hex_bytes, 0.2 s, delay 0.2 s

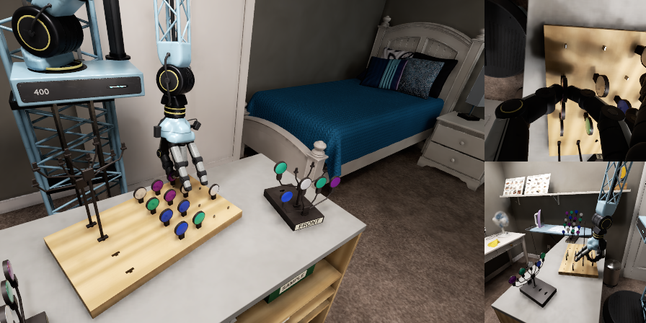R -174 486 732, -4 99 -16, 75 -8 -66, 0, tips 0 -13 174, 30 111 168, 0 9 177, -30 110 169. Base. Camera 573, 5 51 86, 100 -9 0

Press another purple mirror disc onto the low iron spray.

8A997467582C7FD89CFFF8008008008007C0820800800800800800800800800800
